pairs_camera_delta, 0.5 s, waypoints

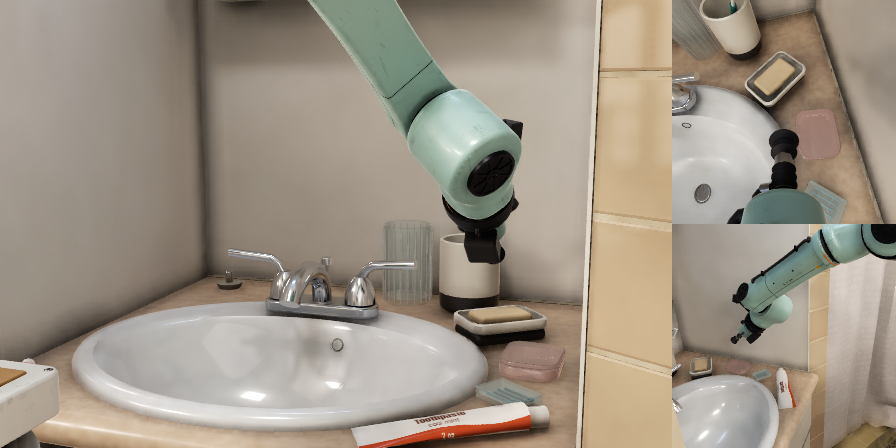R 174 34 892, 29 52 81, 94 0 -33, 40. Camera 324, -1 -99 -17

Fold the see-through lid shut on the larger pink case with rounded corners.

done
